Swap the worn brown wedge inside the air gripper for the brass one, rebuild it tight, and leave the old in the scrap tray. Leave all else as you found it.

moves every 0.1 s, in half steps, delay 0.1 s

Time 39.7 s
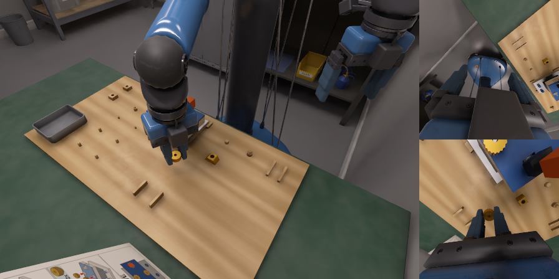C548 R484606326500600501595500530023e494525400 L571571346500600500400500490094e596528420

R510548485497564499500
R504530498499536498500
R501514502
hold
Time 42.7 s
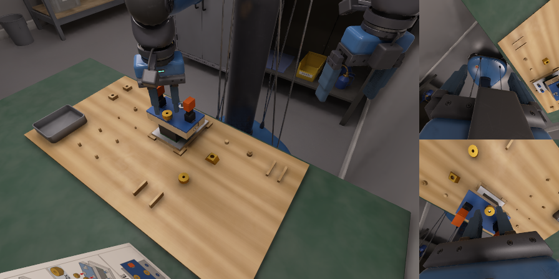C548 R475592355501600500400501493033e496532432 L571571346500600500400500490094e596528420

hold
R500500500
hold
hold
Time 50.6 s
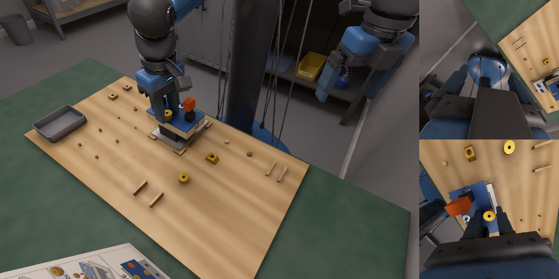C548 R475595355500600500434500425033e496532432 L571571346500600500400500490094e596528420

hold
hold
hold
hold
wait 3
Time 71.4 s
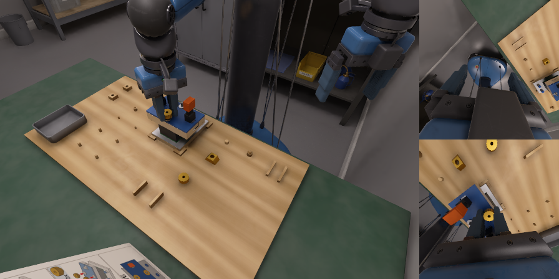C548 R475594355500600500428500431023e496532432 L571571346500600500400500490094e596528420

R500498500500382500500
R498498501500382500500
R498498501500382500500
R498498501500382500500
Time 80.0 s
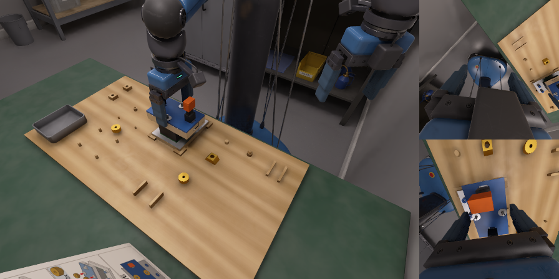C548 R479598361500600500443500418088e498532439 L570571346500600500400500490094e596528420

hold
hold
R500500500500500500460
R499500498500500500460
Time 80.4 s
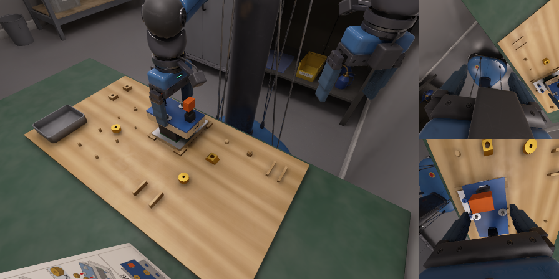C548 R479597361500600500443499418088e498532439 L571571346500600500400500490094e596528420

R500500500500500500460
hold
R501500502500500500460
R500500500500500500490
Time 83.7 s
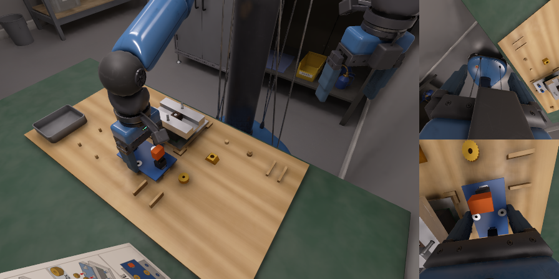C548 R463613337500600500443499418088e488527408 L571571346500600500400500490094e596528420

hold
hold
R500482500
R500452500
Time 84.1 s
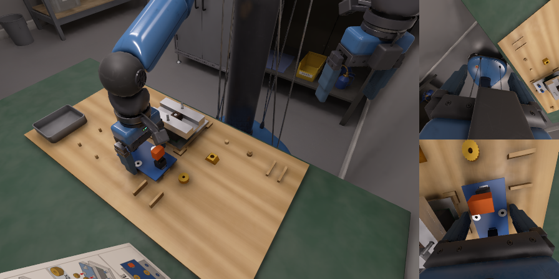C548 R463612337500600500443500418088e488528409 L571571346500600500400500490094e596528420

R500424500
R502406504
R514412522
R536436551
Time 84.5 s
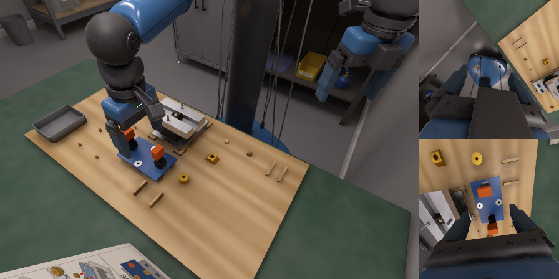C548 R464593339500600499443499418088e490529415 L571571346500600500400500490094e596528420

R551462575
R559480586
R556506581
R546538566
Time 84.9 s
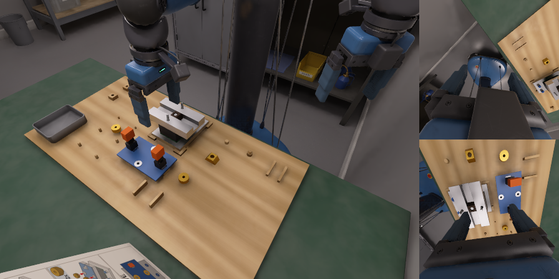C548 R474588353499600499443499418088e495532428 L571571346500600500400500490094e596528420

R530560543
R512566519
R501552502
R499526498
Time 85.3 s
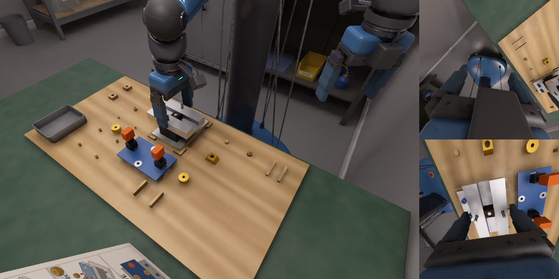C548 R479602361500600500443500418088e498532438 L571571346500600500400500490094e596528420

R500506500
hold
hold
hold
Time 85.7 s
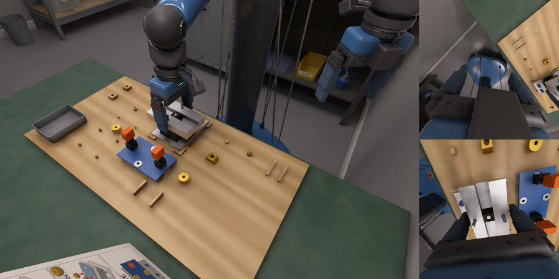C548 R479602361500600500443500418088e498532438 L571571346500600500400500490094e596528420

R500500500500500500460
R500500500500500500460
R500500500500500500460
hold
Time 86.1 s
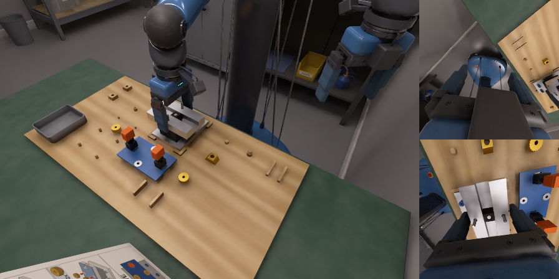C548 R479602361500600500443500418088e498532438 L571571346500600500400500490094e596528420

hold
R500500500500500500460
R500494500500500500490
R500474500500500500490
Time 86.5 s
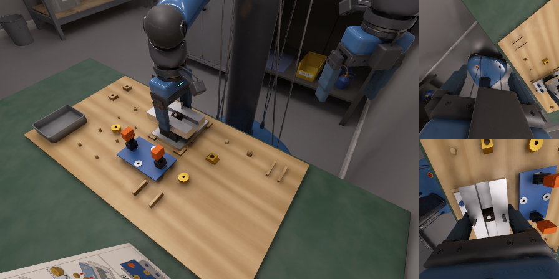C548 R479602361500600500443500418076e498532438 L571571346500600500400500490094e596528420

R500446500500500500490
R501424502
R494414501
R465432498499500498500
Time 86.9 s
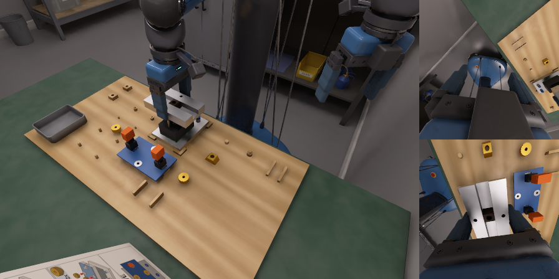C548 R479588361500600500443500418076e498532439 L570571346500600500400500490094e596528420

R434462494498500496500
R413492494498500496500
R403512492498500496500
R403520492498498496500
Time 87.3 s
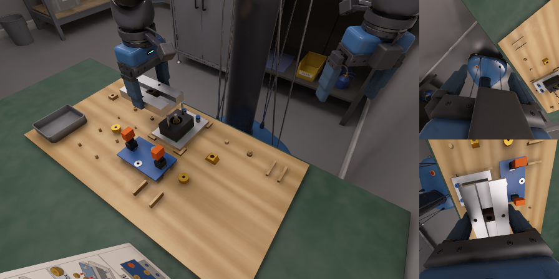C548 R464585360503600498443500418076e496532434 L571571346500600500400500490094e596528420

R403518492496498497500
R402516495496500497500
R402516495496500497500
R404518494496500497500
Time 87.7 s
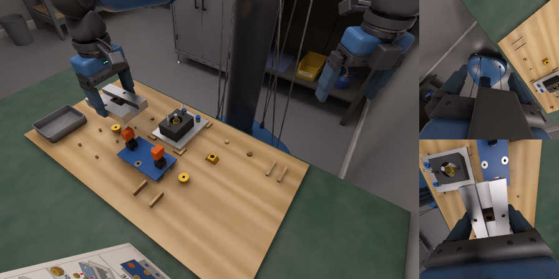C548 R440590358507600496444500417076e487531423 L571571346500600500400500490094e596528420

R403518492496500497500
R403518492496500497500
R409520494496500497500
R435528496
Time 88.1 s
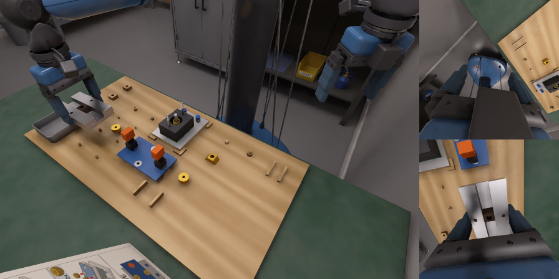C548 R420596357510599493444500417076e473526414 L570571346500600500400500490094e596528420

R465534498500500500500
R487524498
R497506499
R500496500
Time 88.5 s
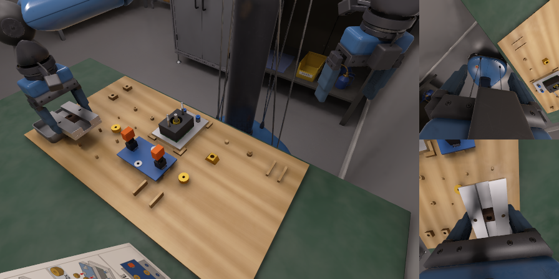C548 R415602356510599494444500417076e468523411 L570571346500600500400500490094e596528420

hold
hold
R499502503493500490500
R497508504485500481500
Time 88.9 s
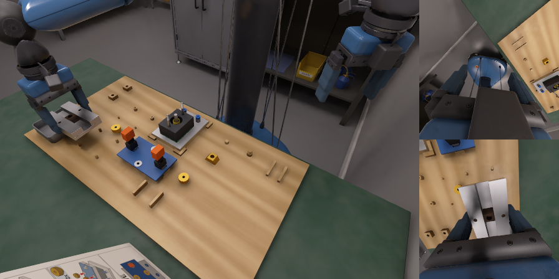C548 R415602356511599493444500417076e468524411 L571571346500600500400500490094e596528420

R497508504486500478500
R496504502488500481500
R496500502490500485500
R497496504492500489500
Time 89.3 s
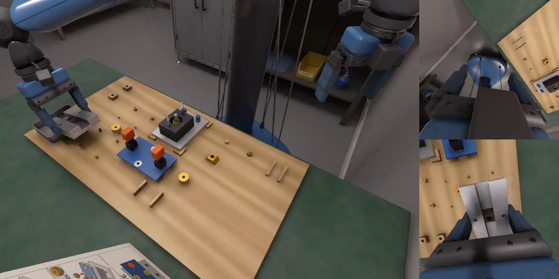C548 R414604357526595483444500417076e461521410 L570571346500600500400500490094e596528420

R497494504494500492500
R499494503494500494500
R498494501496500493500
R498494501497500495500
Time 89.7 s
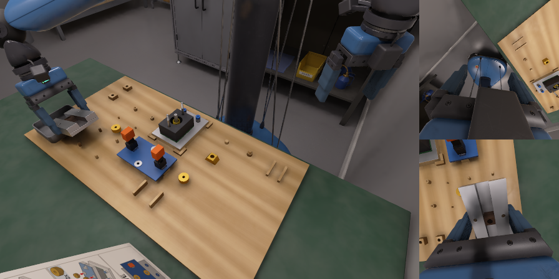C548 R414604357532592478444500417076e457519410 L570571346500600500400500490094e596528420

R498494501498500496500
hold
hold
hold
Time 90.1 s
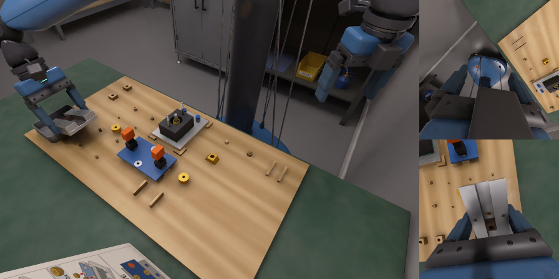C548 R413604357534591478444500417076e455517410 L570571346500600500400500490094e596528420

hold
hold
R501494502
hold
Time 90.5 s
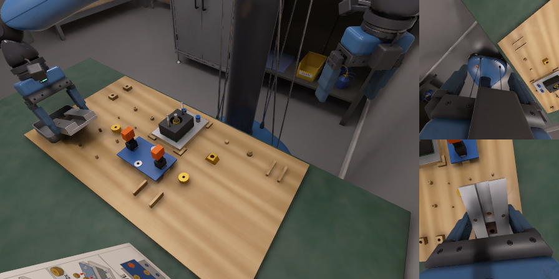C548 R413604357534591478444500417076e455518410 L570571346500600500400500490094e596528420

R503496501
hold
hold
hold
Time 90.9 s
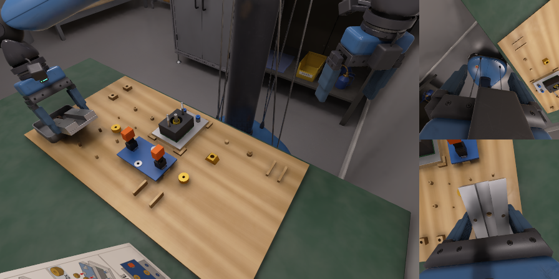C548 R414604357534591478444500417076e456518410 L570571346500600500400500490094e596528420

hold
R513472502501500502500
R533452503503500505500
R565456504505500509500
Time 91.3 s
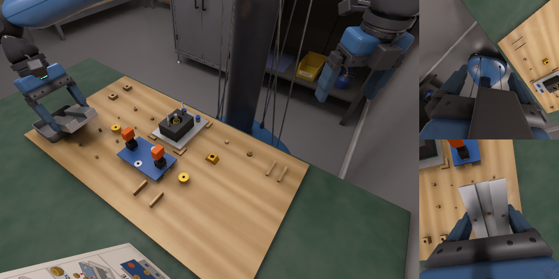C548 R417599357532592479444500417076e462522413 L570571346500600500400500490094e596528420

R591472506508500511500
R603480507510500515500
R605482506510500515500
R602482505509500513500
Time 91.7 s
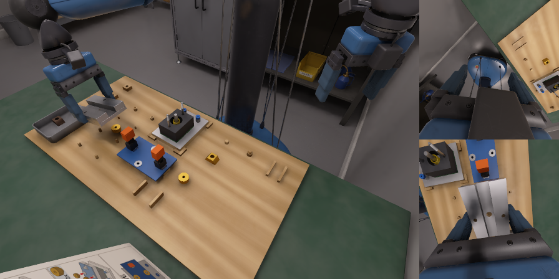C548 R438594359521597486444500417076e483530422 L571571346500600500400500490094e596528420

R600484506509500513500
R600484506510500515500
R603482507510500515500
R605482506509500513500
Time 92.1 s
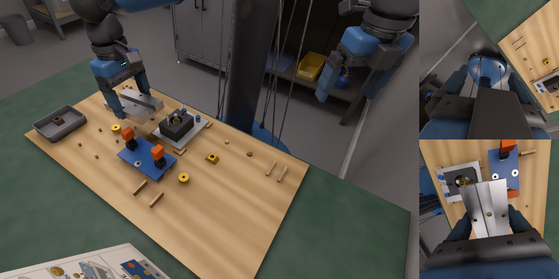C548 R461591360509599494444500417076e495532433 L570571346500600500400500490094e596528420

R600484506509500513500
R582492504508500511500
R556502502506500506500
R528506501
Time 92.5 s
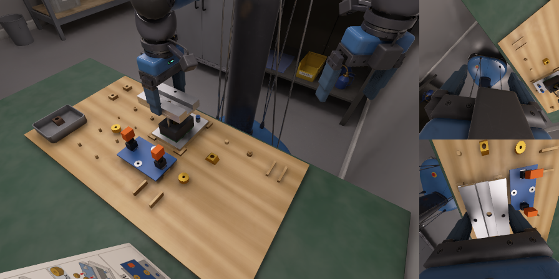C548 R479590361500600500444500417076e498532439 L571571346500600500400500490094e596528420

R509504500500500500500
R500500500
hold
hold
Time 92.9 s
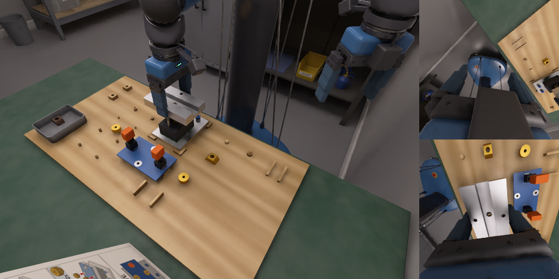C548 R479591361500600500444500417076e498532439 L570571346500600500400500490094e596528420

hold
R500502500
R500508500
R500510500
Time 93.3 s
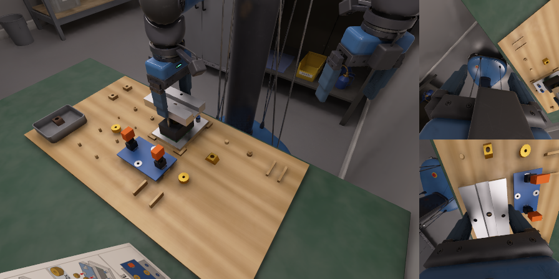C548 R480592361500600500444500417076e498532439 L571571346500600500400500490094e596528420

R500508500
R500510500
R501516502
R501522502
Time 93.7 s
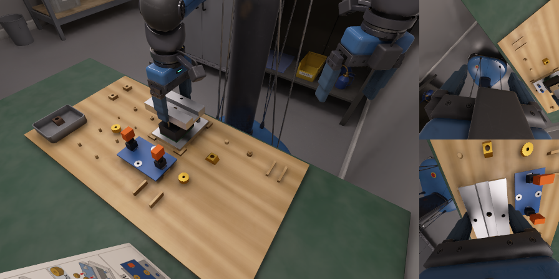C548 R480596361500600500444500417076e498532439 L570571346500600500400500490094e596528420

R501524502
R501522502
R501518502
R500510500
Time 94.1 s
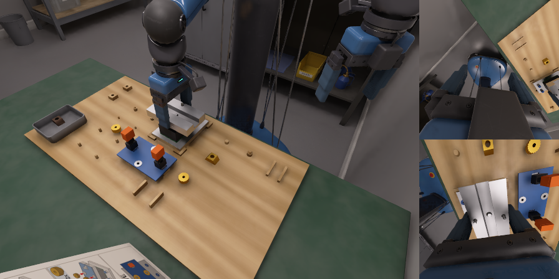C548 R480601361500600500444500417076e498532438 L570571346500600500400500490094e596528420

R500504500
hold
R501498502
hold
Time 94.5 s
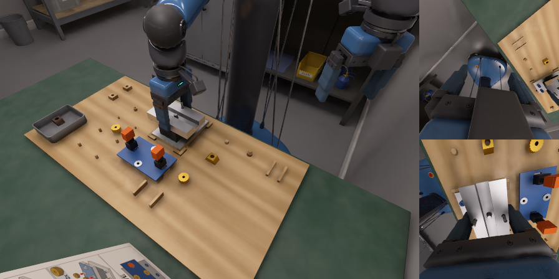C548 R480602361500600500444500417076e498532438 L571571346500600500400500490094e596528420

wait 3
R500500500500500500514
R500500500500500500512
hold
hold
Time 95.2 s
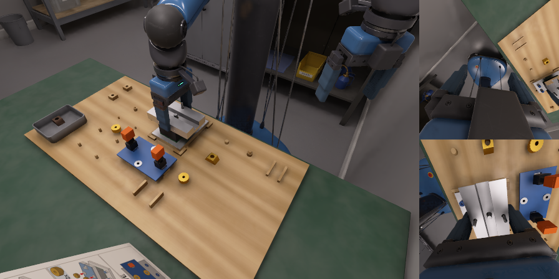C548 R480602361500600500444499417076e498532438 L571571346500600500400500490094e596528420

hold
hold
R504486498
R510460493
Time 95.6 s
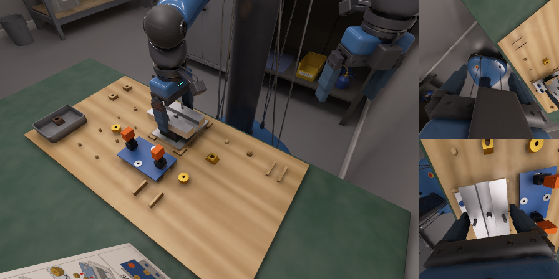C548 R480602361500600500444500417088e498532438 L571571346500600500400500490094e596528420

R526456477
R550474453500498500500
R567492435500496500500
R574502430502496499500
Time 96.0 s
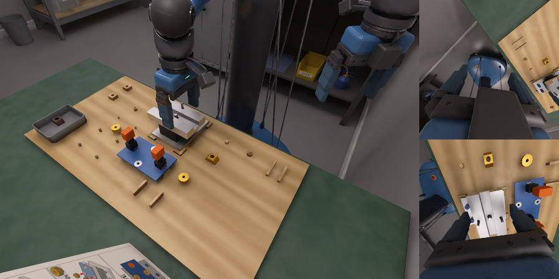C548 R488595354500600499444499417088e497532431 L571571346500600500400500490094e596528420

R571512433502496499500
R565526439
R547540457
R521550480
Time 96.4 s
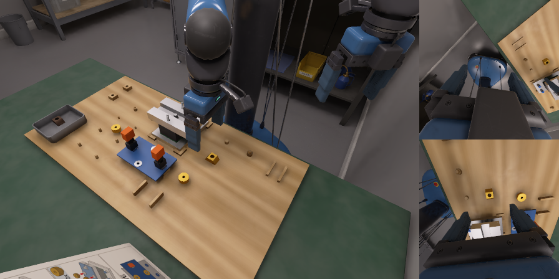C548 R501598341500600501446500416088e498531420 L571571346500600500400500490094e596528420

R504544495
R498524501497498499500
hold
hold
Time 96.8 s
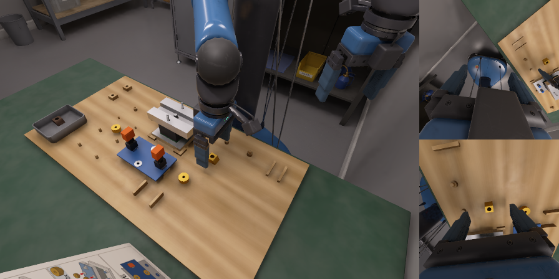C548 R504607338500600500447500415088e499530416 L571571346500600500400500490094e596528420

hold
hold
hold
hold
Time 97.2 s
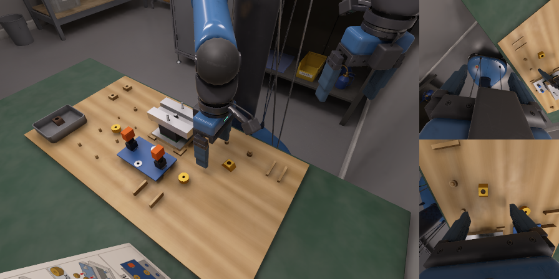C548 R504607338500600500447500415088e499530416 L571571346500600500400500490094e596528420

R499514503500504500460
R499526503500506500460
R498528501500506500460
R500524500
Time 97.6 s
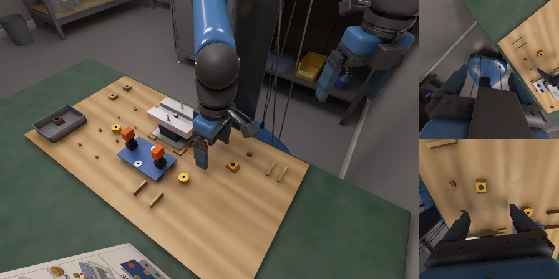C548 R503611338500600500445500417088e499530415 L571571346500600500400500490094e596528420

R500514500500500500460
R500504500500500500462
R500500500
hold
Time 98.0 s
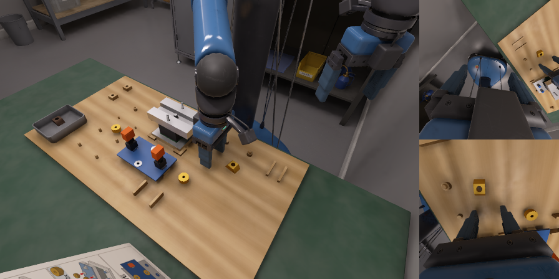C548 R503614338500600500444500417035e499530414 L571571346500600500400500490094e596528420

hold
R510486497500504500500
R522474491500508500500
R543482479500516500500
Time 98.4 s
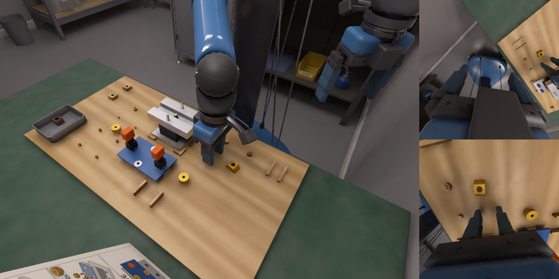C548 R505612338500600500442500419033e499529414 L570571346500600500400500490094e596528420

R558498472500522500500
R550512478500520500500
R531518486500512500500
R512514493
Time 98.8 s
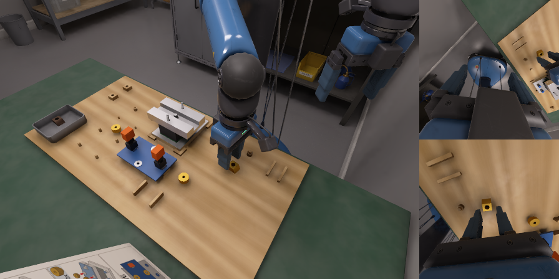C548 R515612333499600500431500427033e503527407 L571571346500600500400500490094e596528420

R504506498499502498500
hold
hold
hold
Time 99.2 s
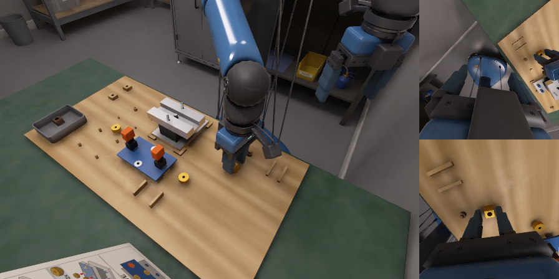C548 R516614332500600500430500428033e503527406 L570571346500600500400500490094e596528420

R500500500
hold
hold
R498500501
